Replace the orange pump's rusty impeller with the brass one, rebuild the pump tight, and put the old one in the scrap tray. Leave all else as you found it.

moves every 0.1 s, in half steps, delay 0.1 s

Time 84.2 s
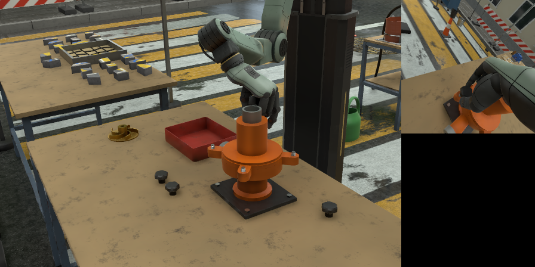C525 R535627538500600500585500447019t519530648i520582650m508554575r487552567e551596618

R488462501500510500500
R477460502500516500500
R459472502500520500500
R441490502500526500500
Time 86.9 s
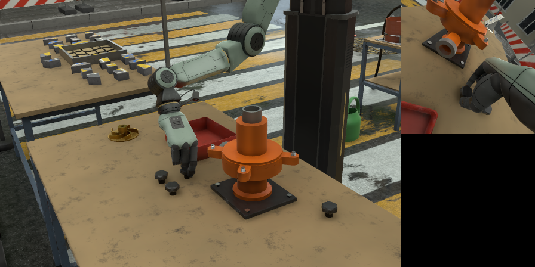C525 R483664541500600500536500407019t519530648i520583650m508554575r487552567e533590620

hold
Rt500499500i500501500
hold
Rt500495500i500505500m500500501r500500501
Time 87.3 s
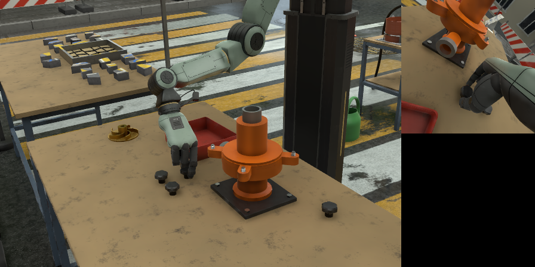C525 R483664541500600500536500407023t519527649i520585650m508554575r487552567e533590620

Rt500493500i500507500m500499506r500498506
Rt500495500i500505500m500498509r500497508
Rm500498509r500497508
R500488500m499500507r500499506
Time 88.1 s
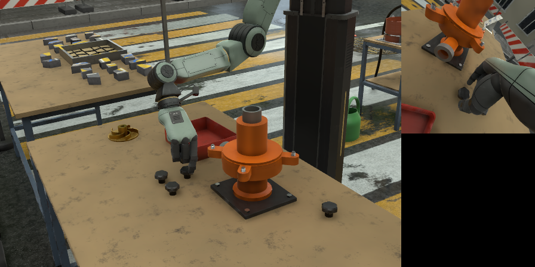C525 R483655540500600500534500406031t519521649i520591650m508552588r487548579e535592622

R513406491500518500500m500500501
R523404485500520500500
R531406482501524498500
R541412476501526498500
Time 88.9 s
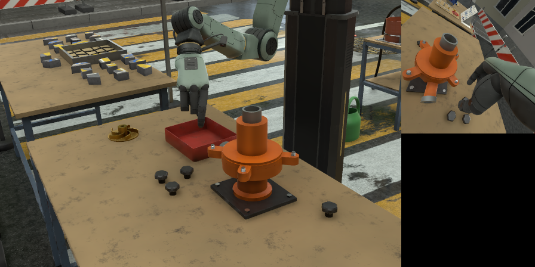C525 R498617531499600500499500400031t519521649i520591650m508552589r487548580e546596620

R571442455501526498500
R571446455500526500500
R573448456498524499500
R569452458498520499500
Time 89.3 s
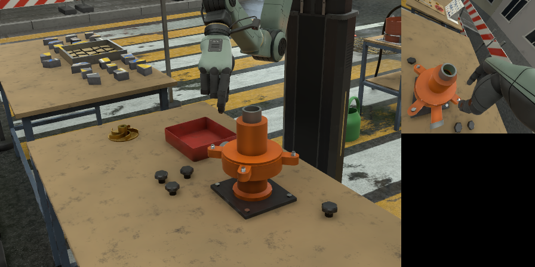C525 R513605522500600500479500402031t519521649i520591650m508552589r487548580e552594613

R560458465500514500500
R545466471500510500500
R532476480500508500500
R517486488
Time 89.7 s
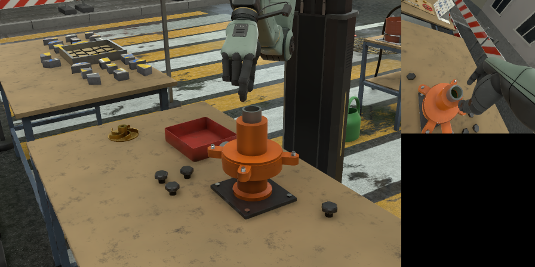C525 R526596514500600500468500405031t519521649i520591650m508552589r487548580e556592606

hold
R500500500
hold
hold
hold
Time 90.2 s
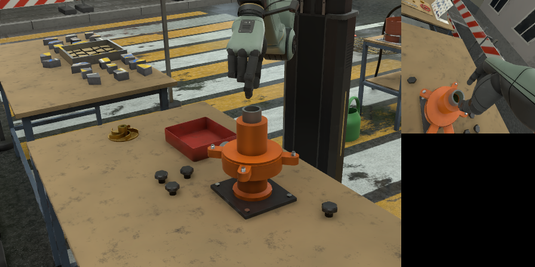C525 R527595513500600500468500405031t519521649i520591650m508552589r487548580e557592606

hold
R501500503
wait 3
Rt500499501i500502501m500500502
Rt500491502i501511502m499502515
Rt500479502i504522502m499514540
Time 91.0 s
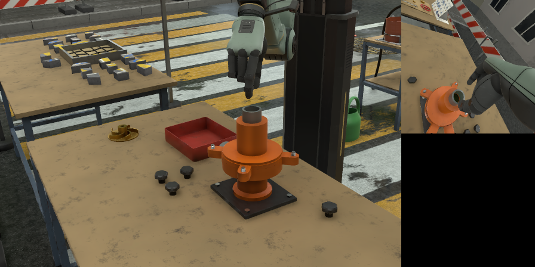C525 R527595513500600500468500405033t519520649i520593651m508552591r487548580e557592606

Rt500473499i508528499m498549555
Rt500475497m501563543
Ri507512497m502555519
Rm502531502
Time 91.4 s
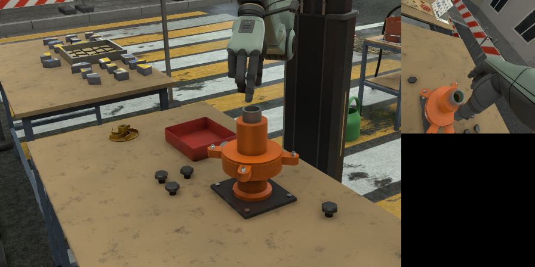C525 R527595514500600500468500405094t519494649i527620651m506594647r487548580e557592606

Rm501514499
hold
Rt500505501i500497501m500499500
R500510500t500509501i500493501m500494500
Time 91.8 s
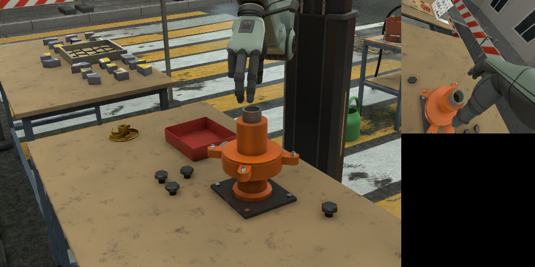C525 R527595513500600500468500405115t519487647i531626649m508625650r487548580e557592606

R499526502t500509501i500493501
R499548502t500506500i500495500m500494500
R498562499i500496499m500495500
R500568500t500503500i500499500m500498500
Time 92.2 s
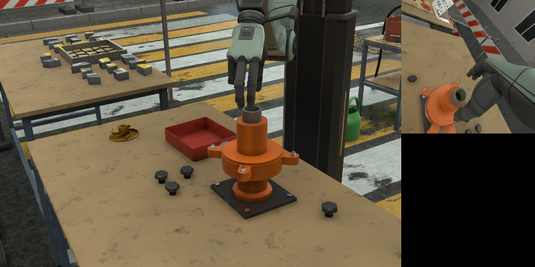C525 R527603514500600500468500405101t519497649i531617650m508618650r487548580e558595610

R500564500t500500501i500498500m500498500
R500550500t500499500
R500536500t500499500
R500522500
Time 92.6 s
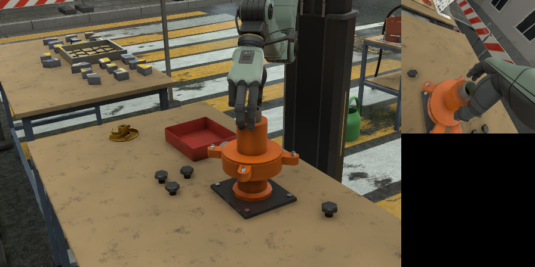C525 R527615513500600500468500405098t519498649i530615650m508616649r487548580e560597615

hold
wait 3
Rt500502500i500498500m500497500
Rt500506500i500495500m500494500
Rt500509500i500492500m500491500
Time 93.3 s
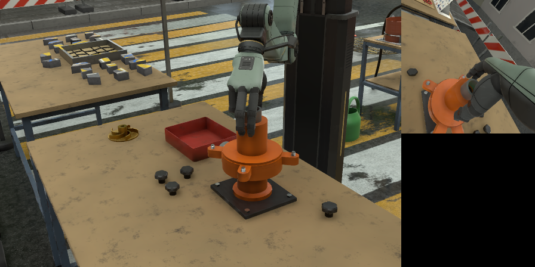C525 R527617513500600500468500405096t519499649i530613650m508614649r487548580e560597616

Rt500510500i500490500m500489500
Rt500511500i500489500m500489500
Rt500511500i500489500m500489500
Rt500501500i501500500m500499500
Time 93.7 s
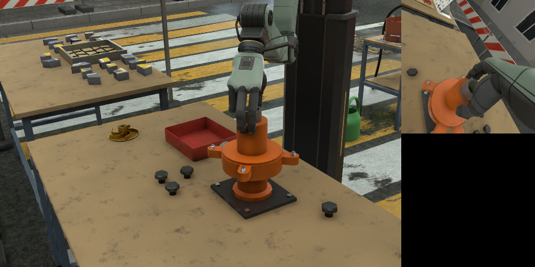C525 R527617513500600500468500405073t520510649i530602650m508602650r487548580e560597616

Rt501515499i500494500m500494499r500500498
Rt502530496i499488499m500487497r500500496
Rt502539493i498482498m500483496
R500494500t502537494m500483497r500500496
R500474500t503540492i498479497m500479496r500500497
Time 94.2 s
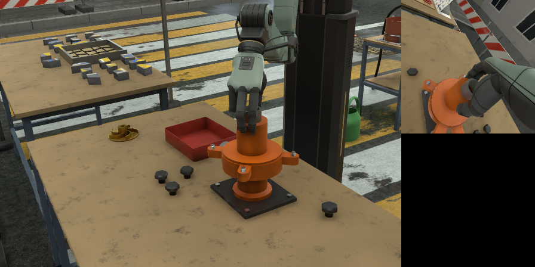C525 R527617514500600500468500405069t520512649i531601650m508601649r487548576e560597616

R500448500r500500497
R500416500r500501497
R500394500r500501497
R499390502
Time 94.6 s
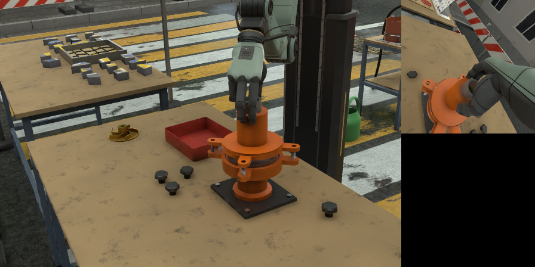C525 R527605514500600500468500405069t520512649i531600650m508600650r487549572e558594610

R494400504i498480498r500501497
R479422510
R464444518
R446468529r500502499
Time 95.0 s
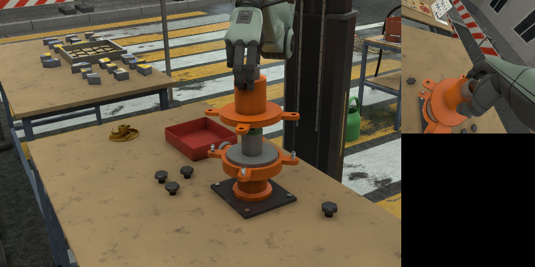C525 R524587515499600500468500405069t520512649i531600650m508600650r487550569e553589602

R429486536
R416502544
R408514546
R407524548
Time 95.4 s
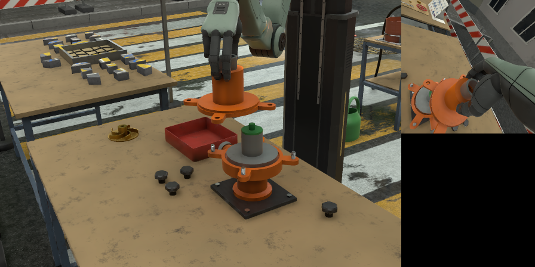C525 R508586523500600500468500405069t520512649i531600650m508600650r487552568e544589607

R407526548
R407526548
R407526548
R407526548
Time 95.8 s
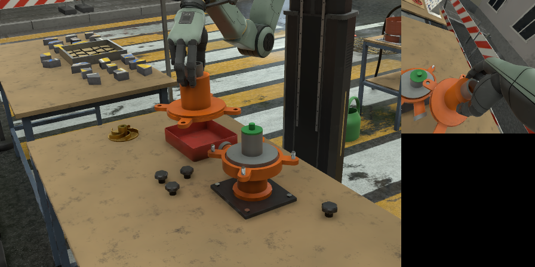C525 R487593533500600500468500405069t520512649i531600650m508600650r487552568e536589614

R407526548
R408526546
R408526546
R409524549
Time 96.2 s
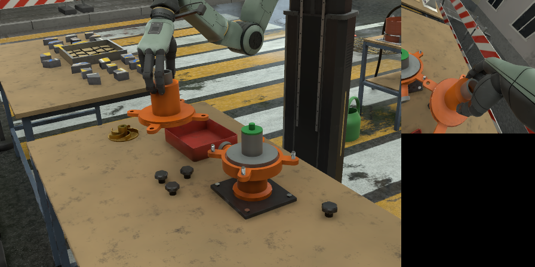C525 R466600544500600500468500405069t520512649i531600650m508600650r487552568e528588619

R410526547
R416528544
R422532540
R430540537
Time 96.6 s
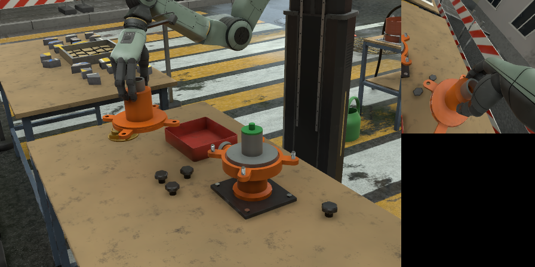C525 R446608554500600500468500405069t520512649i531600650m508600650r487552568e519584624

R438550532
R449558526501498503500
R458566522
R467580517
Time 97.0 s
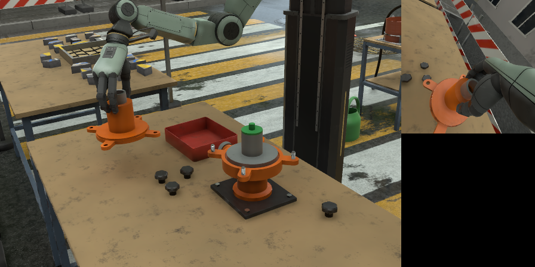C525 R433621560500600500469500405069t520512649i531600650m508600650r487552568e514581626

R479586512
R490582506
R495568502
R500548500
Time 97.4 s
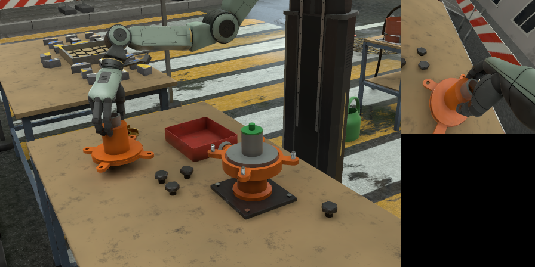C525 R428639563500600500469500405069t520512649i531600650m508600650r487552568e512580627

R503528499
R504508497
R503496499500500500500
R503496499
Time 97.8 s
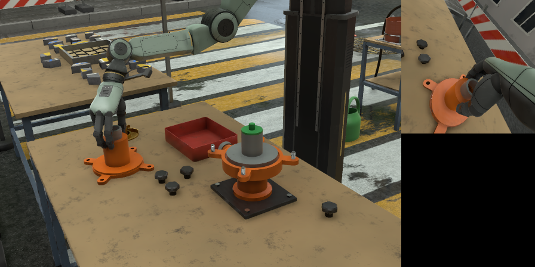C525 R428647563500600500469500405069t520512649i531600650m508600650r487552568e512579627

hold
R502500501t501527497i498486499m500486498
R502502501t500506500i500497500m500497500
Rt500499500i500501500m500501500
hold
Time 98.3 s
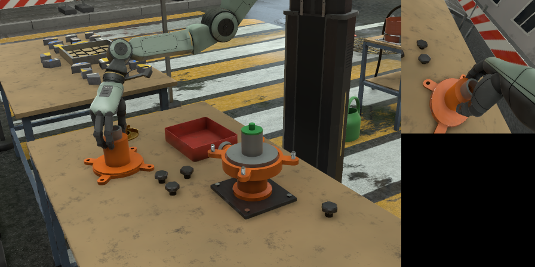C525 R428647563500600500469500405071t520511649i531601650m508601650r487552568e511579627

Ri500501500m500501500
Rt501500500i500501500m500501500
Rt500497500i500504500m500503500
Rt500492500i499508500m500507500r500498504
Rt499491500i499510500m500510500r500499506
Rt499499500i499501500m500499500r500497511
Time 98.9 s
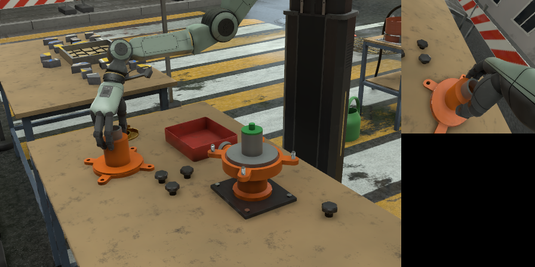C525 R428647563500600500469500405084t520505649i531608650m508607650r487551570e512579627

R500486500t500504500i500496500
R500464500t500504500i500496500m500495500
R501438498t500504500i500496500m500496500
R501418498t500504500i500496500
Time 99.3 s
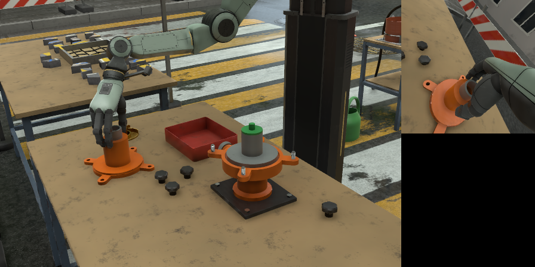C525 R428642563500600500469500405081t520506649i531607650m508605650r487548579e512580627

R509416495t500505500i500498500
R518426491t500499500
R536440482501502498500t500501500i500499500
R554450471t500510500i500494500m500494499r500500499
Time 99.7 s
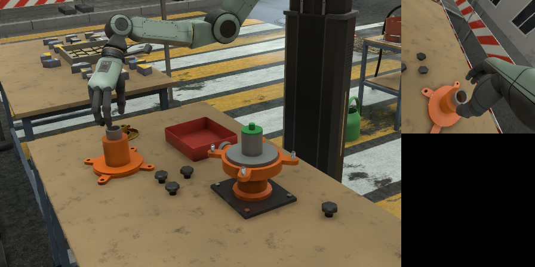C525 R430626562499600500469500405075t520510649i530604650m508603650r487548580e513580627

R573462465500502500500t500499500i500501500m501500500
R586470457t500499500i500501500r500500501
R594480453499502497500i500502500r500500501
R597484452499502497500
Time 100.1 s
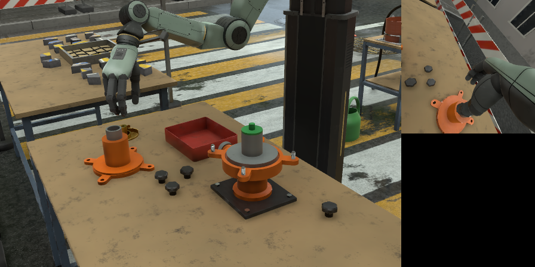C525 R445617554499600500467500406072t520511649i530603650m508601650r487548579e523586625

R597488452501502498500
R598490450501504498500
R598492450
R597490452500502500500
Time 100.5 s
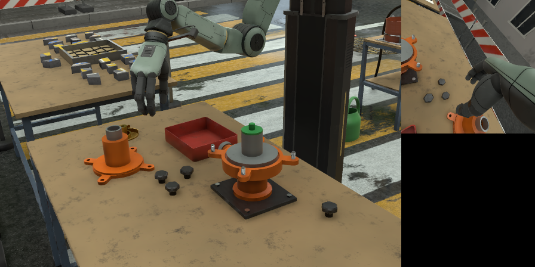C525 R470614542500600500464500407073t520510649i530603650m509602650r487548580e538593622

R597488452500502500500
R597490452499502497500
R598490450499502497500
R598490450500502500500
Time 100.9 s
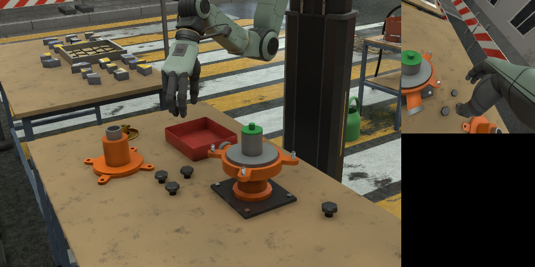C525 R491612532500600500462500407073t520510649i530603650m509602650r487548580e547596619

R598490450500502500500
R597494452501502498500
R594500455501502498500
R588506456498502499500
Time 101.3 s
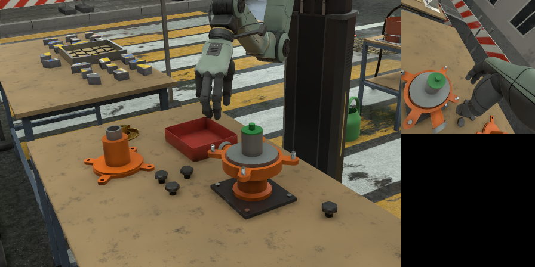C525 R513610521500600501460500408073t520510649i530603650m509602650r487548580e556596615

R570518466498502499500
R547532476
R527550486
R509564495
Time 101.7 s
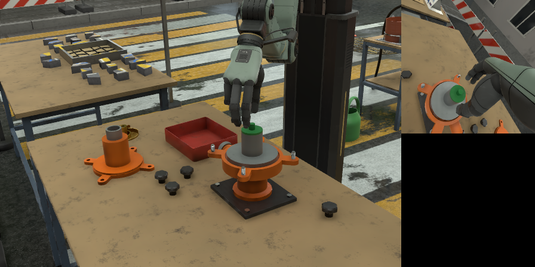C525 R526615514500600500459500409073t520510649i530603650m509602650r487548580e561597616

R500562500
R499548502
R500526500
R499510502
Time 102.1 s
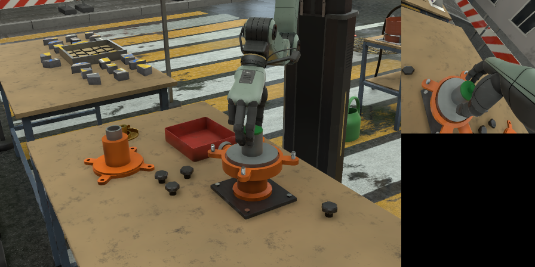C525 R527627514500600500459500409073t520510649i530603650m509602650r487548580e563599619

hold
R500500500
hold
hold
Rt500502500i500498500m499497500
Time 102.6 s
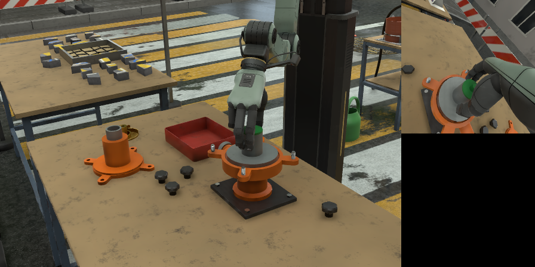C525 R527628513500600500459500409073t520510649i530603650m509602650r487548580e563599619

Rt500505500i500495500m499494500
Rt500509500i500492500m500491500
Rt500511500i500490500m500490500
Rt500510500i500489500m500489500
Rt500510500i500489500m500493500
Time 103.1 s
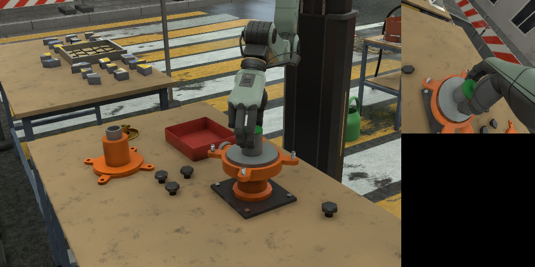C525 R527628513500600500459500409057t520518649i530595650m508594650r487548580e563599619

Rt500499500i500495500m500495500
Rt500505498i500497499m500496498r500500499
Rt501518496i499491498m500491497r500500497
Rt502531492i499487497m500486495r500500496
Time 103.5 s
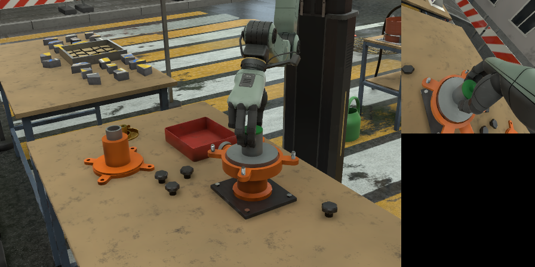C525 R527628513500600500459500409047t520522648i531588650m508587650r487548579e563599619

R500492500t503532492i499486497
R500474500t503532492i498484496m499484495r500500497
R500450500r500500497
R500422500r500500497
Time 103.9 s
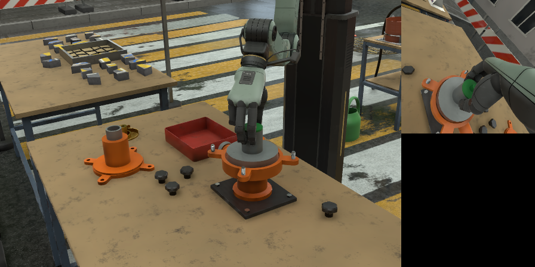C525 R527623514500600500459500409045t520523648i531587650m508587650r487548574e562599618

R500408500r500500497
R498408499r500501497
R491422496
R478442487500502500500r500501497
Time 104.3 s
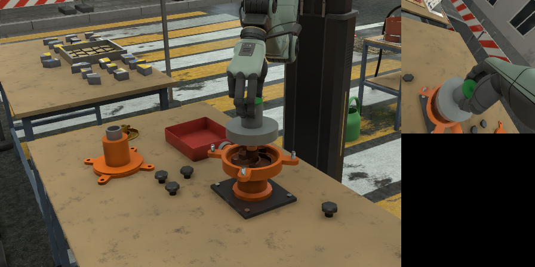C525 R527607513500600500459500409045t520523648i530587650m508587650r487549571e560596613

R461462479
R445488471500502500500
R431508464500502500500r500502499
R422526459500504500500
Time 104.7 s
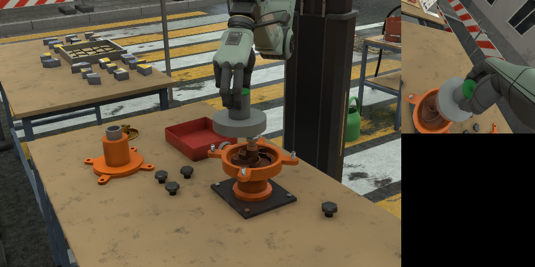C525 R515602507500600500458500409045t520523649i530587650m508587650r487550568e553590603

R417540457
R418550458499504502500
R425558461497504501500
R434566466497504501500
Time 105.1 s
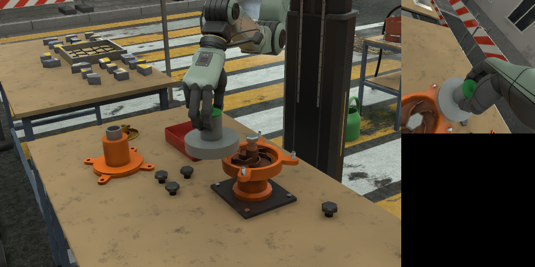C525 R497613498501600501455501410045t520523649i530587650m507587649r487552568e545584598

R445572471499504502500
R456574476499504502500
R465578481496504503500
R475586488496504503500
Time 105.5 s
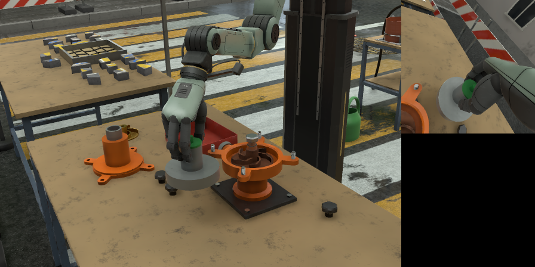C525 R487630492501600501453501412045t520523649i530587650m507587649r487552568e540579594

R482586491
R489582495497502501500
R495570497497502501500
R500550500
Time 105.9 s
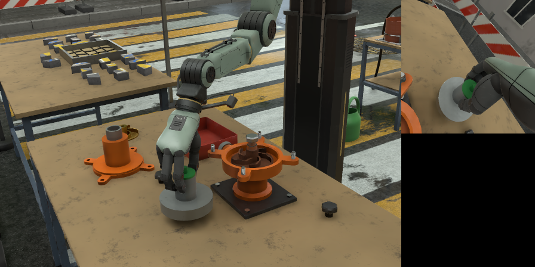C525 R484648490501600501452501413045t520523649i530587650m507587649r487552568e538576592

R502532501
hold
R502500501
hold
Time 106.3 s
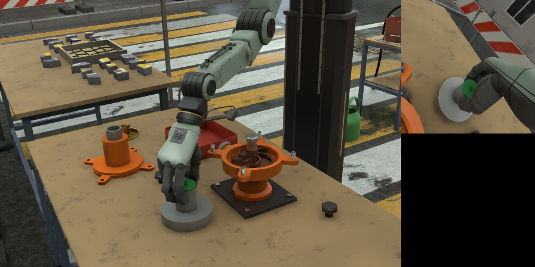C525 R484653491500600500451500413045t520523649i530587650m507587649r487552568e537575591

hold
R501498498t501521495i499490498m500490497
Rt500505500i500498500m500498500
Rt500499500i500501500m500501500
